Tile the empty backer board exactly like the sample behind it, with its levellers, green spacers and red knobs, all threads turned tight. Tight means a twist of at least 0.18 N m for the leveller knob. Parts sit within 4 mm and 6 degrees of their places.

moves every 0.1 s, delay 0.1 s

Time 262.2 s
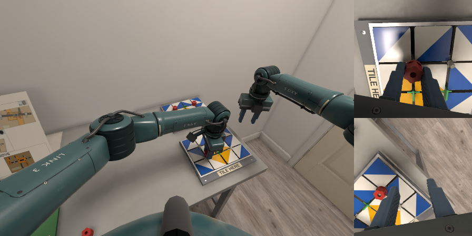C542 R578617370500600500599500486042e600555298 L532632339500600500483500599025e467564303 E500542

L500498500
hold
hold
hold
L500502500500499500500
L500504500
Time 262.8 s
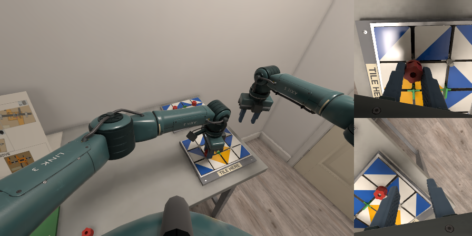C542 R578617370500600500599500486042e600555298 L532631339500600500483500599025e467564303 E500542

L500504500
L500503500
hold
hold
L500501499
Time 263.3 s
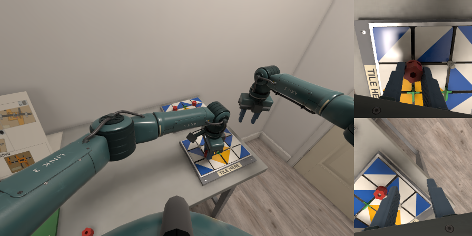C542 R578617370500600500599500486042e600555298 L532632339500600500483500598025e467564303 E500542

hold
L500500500
L501500501
L500500501
hold
